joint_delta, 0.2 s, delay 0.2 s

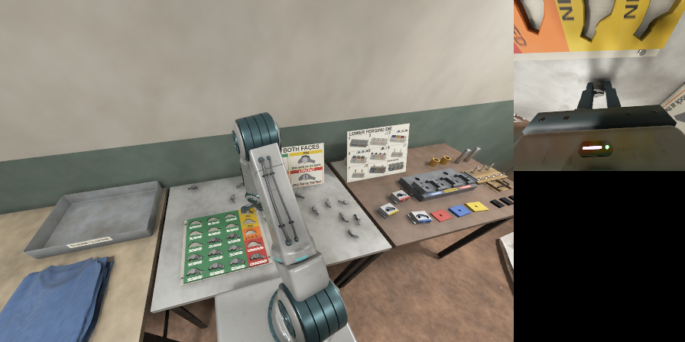R joints -10 45 -7 123 -54 20 144, 467 -58 18, 2 -37 -93, 100 5 0, 21. Torso joints 570. Base. Camera 4 131 787, 71 -18 -68, -24 -97 0

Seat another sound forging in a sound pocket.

R694481635500566473340521 B500500500
